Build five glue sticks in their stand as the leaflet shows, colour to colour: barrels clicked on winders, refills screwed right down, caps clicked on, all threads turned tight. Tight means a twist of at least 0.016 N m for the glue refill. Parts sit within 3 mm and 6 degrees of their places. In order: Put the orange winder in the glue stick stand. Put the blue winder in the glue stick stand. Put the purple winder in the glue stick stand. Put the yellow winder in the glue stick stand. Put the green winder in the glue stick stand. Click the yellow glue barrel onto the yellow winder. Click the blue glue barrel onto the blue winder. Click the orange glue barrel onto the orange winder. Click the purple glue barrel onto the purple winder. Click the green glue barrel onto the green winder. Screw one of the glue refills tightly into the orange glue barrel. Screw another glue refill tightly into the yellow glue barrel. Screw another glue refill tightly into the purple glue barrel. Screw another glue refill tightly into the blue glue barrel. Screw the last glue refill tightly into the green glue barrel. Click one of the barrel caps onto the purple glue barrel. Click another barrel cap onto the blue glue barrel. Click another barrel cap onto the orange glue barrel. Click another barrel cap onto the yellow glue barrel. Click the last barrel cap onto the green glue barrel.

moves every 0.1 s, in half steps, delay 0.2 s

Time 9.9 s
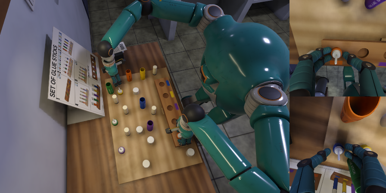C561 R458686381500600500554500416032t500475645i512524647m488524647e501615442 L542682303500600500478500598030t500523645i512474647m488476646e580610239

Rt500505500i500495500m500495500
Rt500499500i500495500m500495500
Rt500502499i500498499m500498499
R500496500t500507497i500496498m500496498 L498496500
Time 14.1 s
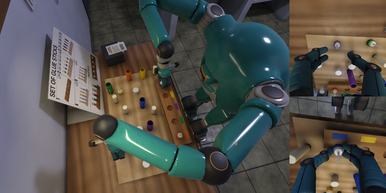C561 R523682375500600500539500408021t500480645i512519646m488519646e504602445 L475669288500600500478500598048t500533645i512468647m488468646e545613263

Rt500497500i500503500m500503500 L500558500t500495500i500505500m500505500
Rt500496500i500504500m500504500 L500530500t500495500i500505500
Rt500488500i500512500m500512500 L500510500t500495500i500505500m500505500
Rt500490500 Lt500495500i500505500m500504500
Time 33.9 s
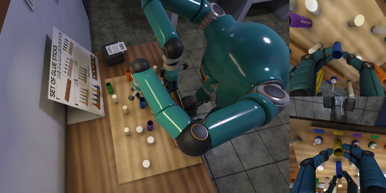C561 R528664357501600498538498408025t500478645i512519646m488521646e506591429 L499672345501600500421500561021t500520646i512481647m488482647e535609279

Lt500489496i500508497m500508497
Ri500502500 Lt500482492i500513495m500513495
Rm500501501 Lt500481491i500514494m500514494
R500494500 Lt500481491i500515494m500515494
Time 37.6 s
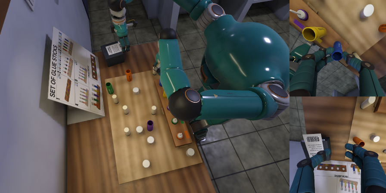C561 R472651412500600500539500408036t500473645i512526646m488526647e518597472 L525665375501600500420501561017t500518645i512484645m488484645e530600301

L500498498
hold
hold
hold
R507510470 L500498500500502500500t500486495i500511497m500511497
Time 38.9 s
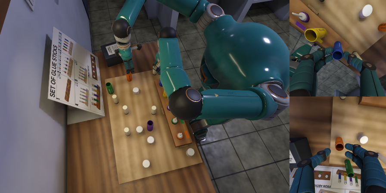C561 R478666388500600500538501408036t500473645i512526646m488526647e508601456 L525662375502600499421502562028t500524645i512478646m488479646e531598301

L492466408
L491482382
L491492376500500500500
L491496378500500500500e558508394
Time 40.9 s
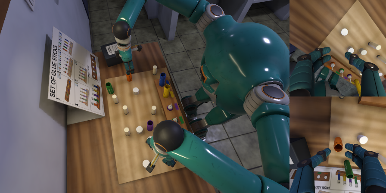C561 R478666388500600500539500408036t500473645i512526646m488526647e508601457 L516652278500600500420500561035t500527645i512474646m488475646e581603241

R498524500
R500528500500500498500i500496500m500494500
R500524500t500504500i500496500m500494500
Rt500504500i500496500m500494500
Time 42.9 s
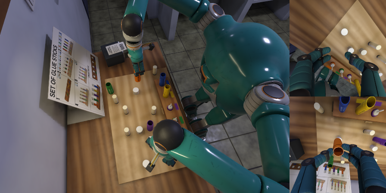C561 R493646366500600500539500408018t500482645i512518646m488516647e508591442 L516652278500600500420501561035t500527645i512474646m488475646e581603241

R574494399e510486406
R576494399e518486401
R574496401e526488401
R574494399e532494399
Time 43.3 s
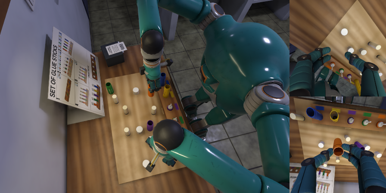C561 R512644340500600500538500408018t500482645i512518646m488516647e510586416 L516652278500600500420501561035t500527645i512474646m488475646e581602241

R574494399e540498398
R576496399t500514495m500488496e550498400
R576500399t500516494i500488496m500486495e556506402
R570510405t500518492i500487495m500485494e558514406
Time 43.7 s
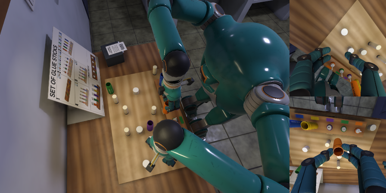C561 R526643321500600500538500408018t500482645i512518646m488516647e516585398 L516652278501600500420501561035t500527645i512474646m488475646e581603241

R551548432i500486495m500484494e537530430
R530580459t500518492e514540457
R511578482e499536478
R504556496t500515494i500488496m500486495e492526492
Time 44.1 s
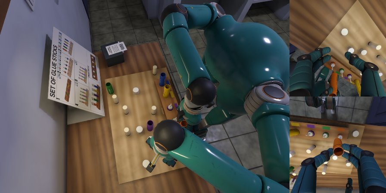C561 R540650303500600500538501408017t500483645i512518646m488516647e527589378 L516652278500600500420500560035t500527645i512474646m488475646e581602241

R500530500t500517493i500487495m500484494e492514500
R500512502500500498500t500512496i500490497m500488496e496506500
hold
hold
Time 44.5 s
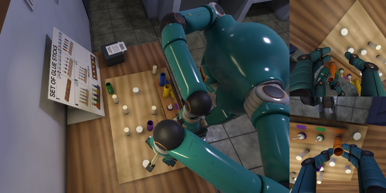C561 R540661302500600500538500408017t500482645i512518646m488516647e527595375 L516652278500600500420500561035t500527645i512474646m488475646e581602241

Rt500513495
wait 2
R502500500
R504504500498500500500
R502510500
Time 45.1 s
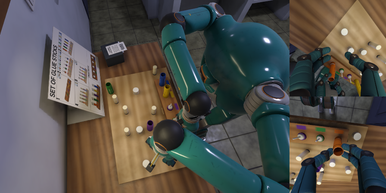C561 R540661302500600500538500408018t500482645i512517646m488516647e526595376 L516652278500600500420500561035t500527645i512474646m488475646e581602241

R500516500
R500526500
R500532500
R500526500t500514495
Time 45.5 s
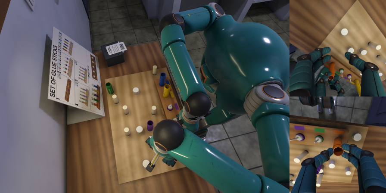C561 R541664302500600499538499408018t500482645i512517646m488516647e526596376 L516652278500600500420500561035t500527645i512474646m488475646e581602241

Rt500516493i500489496m500487495
R500508500t500518493i500488496m500485495
R500498502t500519492i500487495m500485494
R500498500
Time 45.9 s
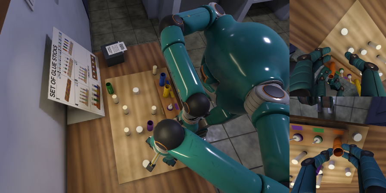C561 R541665302500600498538498408017t500482645i512517646m488516646e525597376 L516652278500600500420500561035t500527645i512474646m488475646e581602241

R500498500
Rt500513495i500491497m500489496
hold
hold
R500500500500502500500t500510496i500493498m500492497
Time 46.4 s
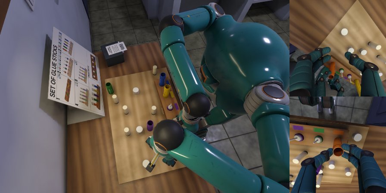C561 R541664302500600499539499408017t500482645i512517646m488516646e526597375 L516652278500600500420500561035t500527645i512474646m488475646e581602241

R500500500500506500500t500504499i500498499m500497499
Rt500499500i500501500m500501500
Rt500498500i500502500m500502500
Rt500497500i500503500m500503500
R498494500t500496500i500504500m500504500
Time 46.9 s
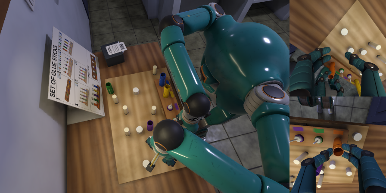C561 R541664302500600499536499407020t500480645i512518646m488517647e526597375 L516652278500600500420500561035t500527645i512474646m488475646e581602241

R498470502500496500500t500493500i500507500m500508500e506480504
R490448506500494500500t500495500i500505500
R459458530
R424480555
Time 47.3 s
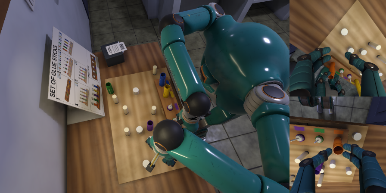C561 R541661302500600499537499407028t500476645i512522646m488521647e526595376 L516652278500600500420501561035t500527645i512474646m488475646e581603241

R405500568e447498572
R403510570e451502572
R405512570e455508572
R403514572502500502500e461510572 L500500504
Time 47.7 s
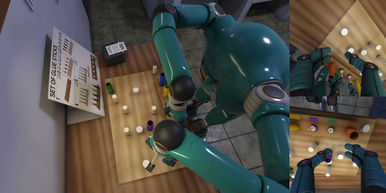C561 R527656312500600499538499408035t500473645i512525646m488526647e518592387 L516652278500600500420500561035t500527645i512474646m488475646e581603241

R403514570e467514567 L491504530
R403512570e471516565 L484508561
R403512570e476514561 L478526587
R403512570 L472542605
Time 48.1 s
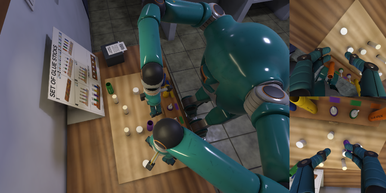C561 R505658328500600499539499408035t500473645i512525646m488526647e509594403 L516652280500600500420500560035t500527645i512474646m488475646e579602242

R401512570 L472550611
R401514570 L474548603
R403514570e490518540 L481540577
R405512568e493514530 L488530551
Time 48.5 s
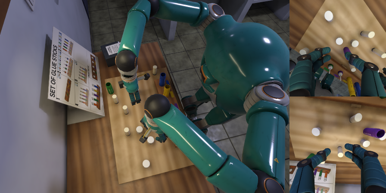C561 R484661343500600500539499408035t500473645i512525646m488526647e505599416 L510660302501600499420501561035t500527645i512474646m488475646e563605249

R409512566 L495518524e484500513
R414514560
R434512547
R457516532 L500502498
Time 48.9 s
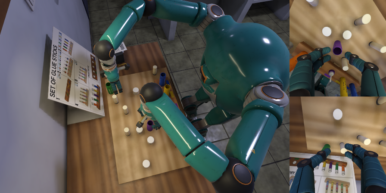C561 R461664361501600500539499408035t500473645i512525646m488526647e502604423 L508667314500600500420501560035t500527645i512474646m488475646e554606256

R479508515
L500500500
hold
R500500500
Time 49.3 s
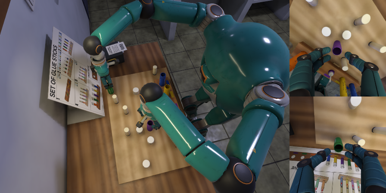C561 R453666367501600500539499408035t500473645i512525646m488526647e502606424 L508667314500600500420500561035t500527645i512474646m488475646e554607255

L500502500t500496500i500503500m500503500
L500512500i500504500m500504500
L500524500t500496500
L500526500t500496500i500504500m500504500
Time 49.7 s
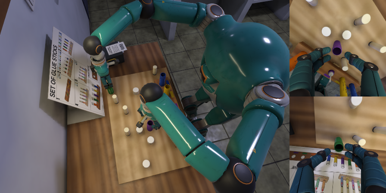C561 R453666367500600500539500408035t500473645i512525646m488526647e502606424 L508667314500600500420500561033t500525645i512475646m488476646e554607255

L500522500t500496500i500504500m500504500
L500512500t500496500m500504500
Lt500496500i500504500m500504500
Lt500496500m500504500
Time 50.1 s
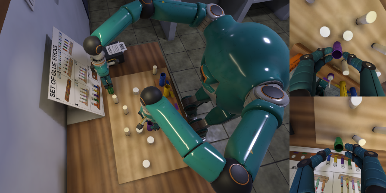C561 R453666367500600500539500408035t500473645i512525646m488526647e502606424 L508673314500600500420500560022t500520645i512480646m488481646e553609255

Lt500501500i500499500m500499500
Lt500493498i500504499m500504499
Lt500486494i500510496m500510496
L500496500t500481492i500514495m500515495
L502470502i500514495
L508438508i500515495m500515495
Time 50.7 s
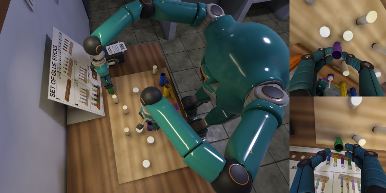C561 R453666367500600500539500408035t500473645i512525646m488526647e502606424 L508673314500600500420500561018t500517645i512481646m488482646e553609255

L523412523
L542402540
L560416560m500514495e501450518
L575438573e495450526
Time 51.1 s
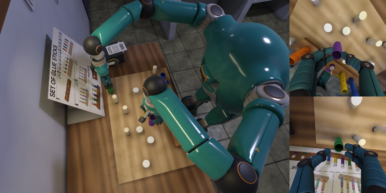C561 R453666367500600500539500408035t500473645i512525646m488526647e502606424 L511658318500600500420500560017t500517645i512482646m488483646e554604256

L583456581
L581478579
L556532556
L527578527
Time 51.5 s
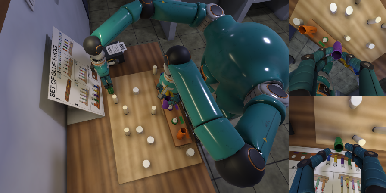C561 R453666367500600500539500408035t500473645i512525646m488526647e502606424 L528645333499600499420500561017t500517645i512482646m488483646e553594262

L508584508
L502558502
L500530500
L500512500
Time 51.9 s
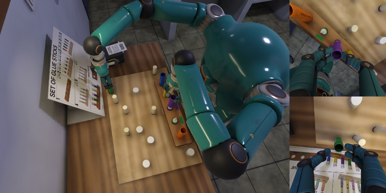C561 R453666366500600500539500408035t500473645i512525646m488526647e502606424 L534659339500600499420501560017t500517645i512482646m488483646e548597266

hold
hold
hold
L498500498502500498500
L498504498504500496500
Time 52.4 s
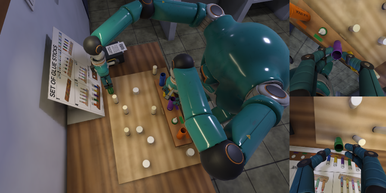C561 R453666367500600500539500408035t500473645i512525646m488526647e502606424 L534661339500600500420500561017t500517645i512482646m488483646e547600265

L498510498e502502498
L498518498
L500526500
L500532500
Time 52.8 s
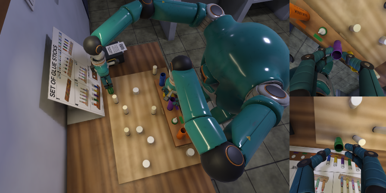C561 R453666367500600500539500408035t500473645i512525646m488526647e502606424 L533663338502600501420501561017t500517645i512482646m488483646e547601264

L500528500
hold
L500508498
L502498498
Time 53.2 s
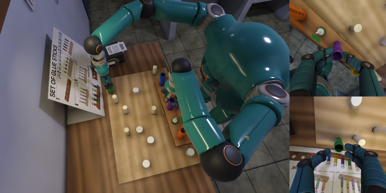C561 R453666367500600500539500408035t500473645i512525646m488526647e502606424 L533665339501600502420500561017t500517645i512483645m488484645e547602264

L500498498
hold
hold
L500500500
